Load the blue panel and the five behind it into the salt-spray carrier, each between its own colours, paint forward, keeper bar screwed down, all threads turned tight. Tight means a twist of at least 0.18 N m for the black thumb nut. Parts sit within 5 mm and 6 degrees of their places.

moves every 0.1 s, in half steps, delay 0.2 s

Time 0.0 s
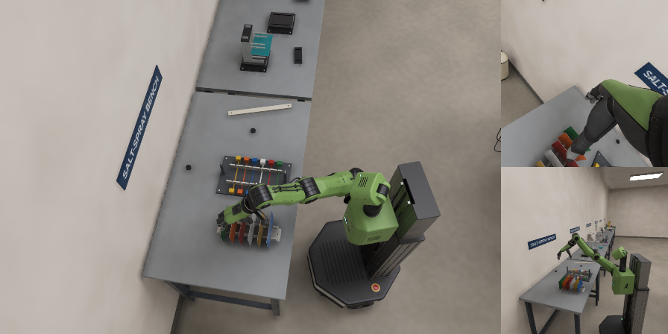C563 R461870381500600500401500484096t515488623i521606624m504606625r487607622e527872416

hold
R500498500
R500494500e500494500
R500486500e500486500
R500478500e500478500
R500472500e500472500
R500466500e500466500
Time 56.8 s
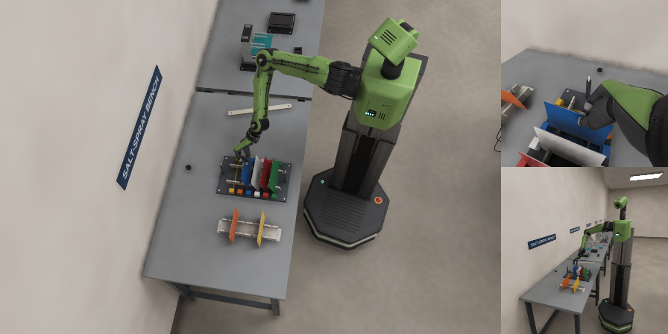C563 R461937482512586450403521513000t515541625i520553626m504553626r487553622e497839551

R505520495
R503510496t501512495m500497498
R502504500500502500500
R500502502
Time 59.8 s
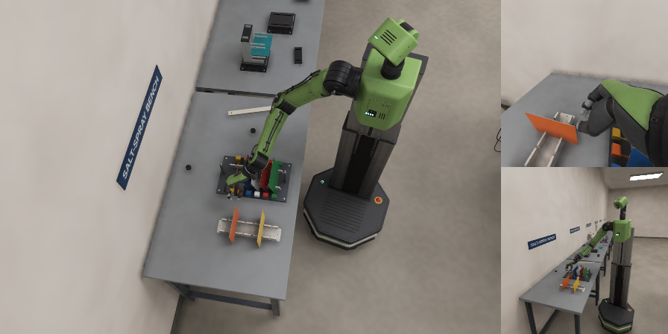C563 R449932429493582443401503515014t515533624i521562626m504561625r487562622e512879514

R495510434499500494500
R499506458499500496500
R500504482500500498500
hold
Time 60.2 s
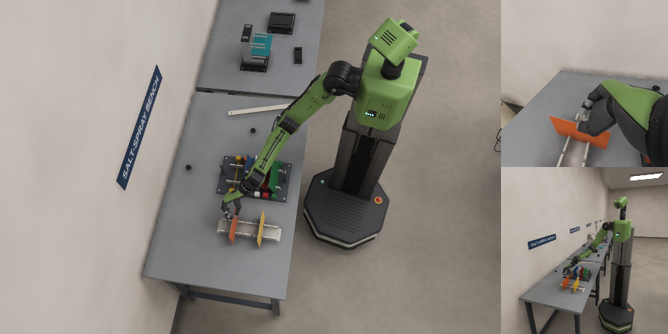C563 R447934412497582442401507515014t515533624i521562626m504561625r487562622e514882497

hold
hold
hold
hold
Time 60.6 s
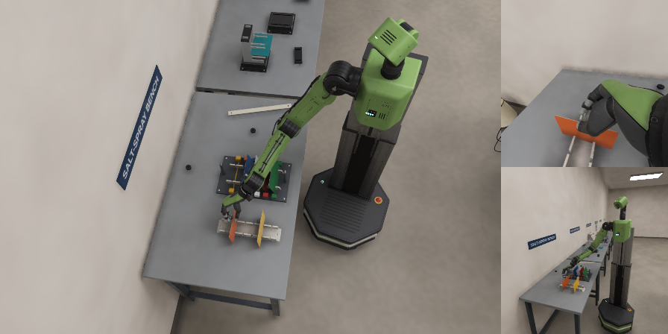C563 R447934411497582442401508515014t515533624i521562626m504561625r487562622e514882496

R500510500500500498500
R498524498
R500532498500500498500
R499530496500500498500
R502526498500500498500
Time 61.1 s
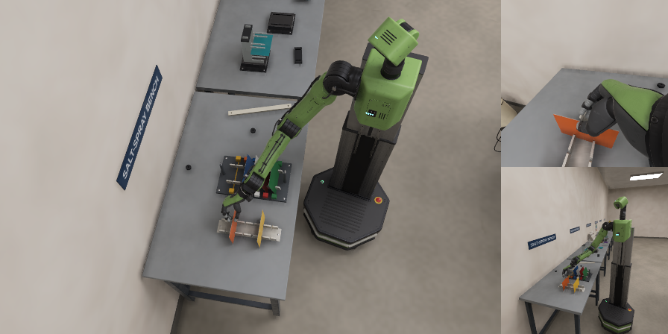C563 R447937411498582442402509515014t515533624i521562626m504561625r487562622e514882494

R504522499500500498500t500505500i500495500m500497500r500496500
R506514501500500498500t500506500i500494500m500496500r500495500
R504504499i500493500m500496501r500495500
Rt500505499i500493499m500496500r500495500
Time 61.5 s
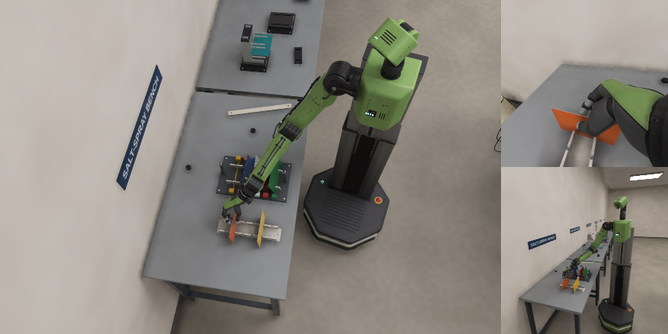C563 R448943410500582442402511515010t515535625i521559626m504560625r487561622e515882492

Rt500505500i500494500m500495500r500495500
Rm500494500r500494500
Rt500499500i500499500m500495500
R502500500t501505498i499496498m500500499r501498499
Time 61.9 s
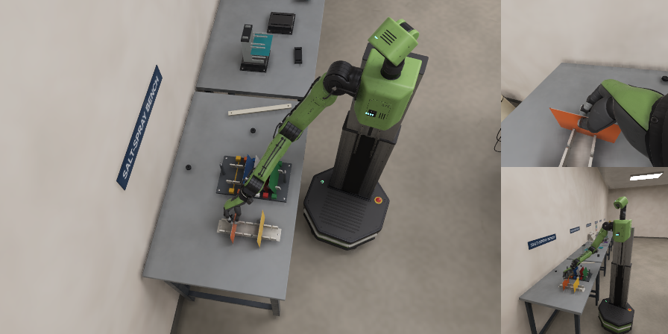C563 R448943410500581442402511515000t515539625i521553626m504555625r487554622e515882492

Rt501511496i499494498r501497499
Rt501515494i499494497m500500498
R500498500t501513495m500498498r500498499
R498488500498498502500t501513496i500493497m500497499r500497499
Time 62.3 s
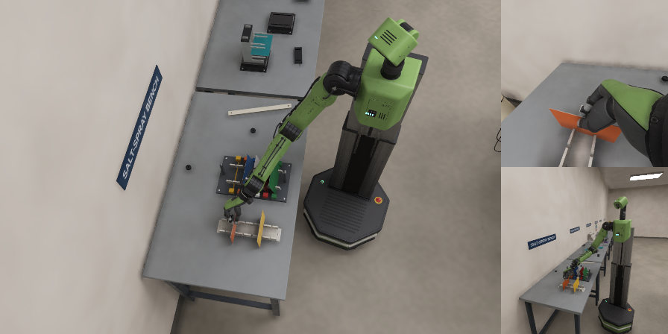C563 R448943410500581442402511515000t515539625i521552626m504554625r487553622e515882492

R496474501499496506500
R494460501499492510500
R492454501502492512500i499492497
R492458501503492510500
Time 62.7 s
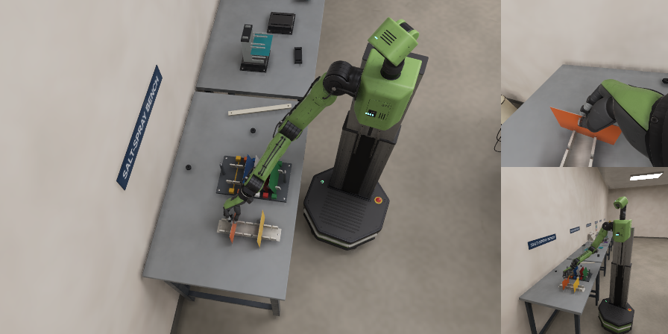C563 R447940410499581442401508513000t515540624i521552626m504553625r487552622e514882495

R496470499503494508500
R500484498
R500494498
hold
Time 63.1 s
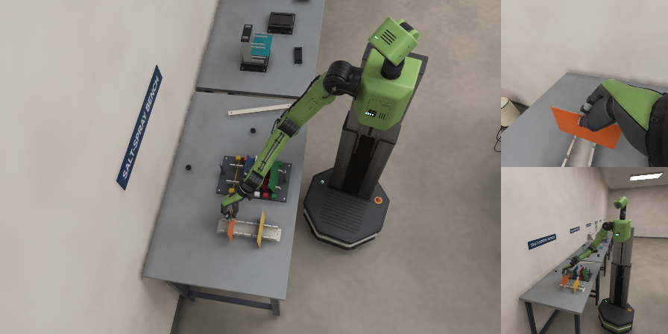C563 R446932410497582443400501508000t515541624i521553626m504553625r487552622e513881498

hold
R502494516498500502500
R503488536496502503500
R504488564494504503500
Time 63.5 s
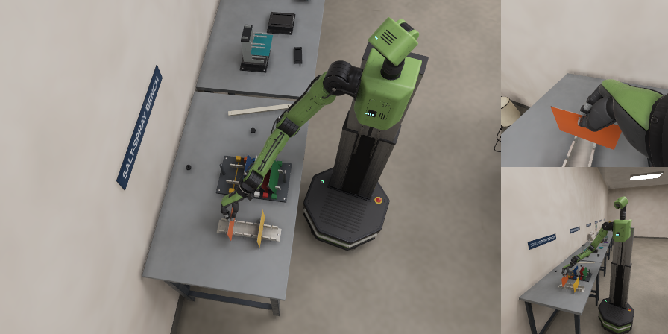C563 R446932410496582443400501508000t515541624i521553626m504553625r487552622e513881499

R507488584492504503500
R507490598492504501500
R507492602
R508496604496502497500
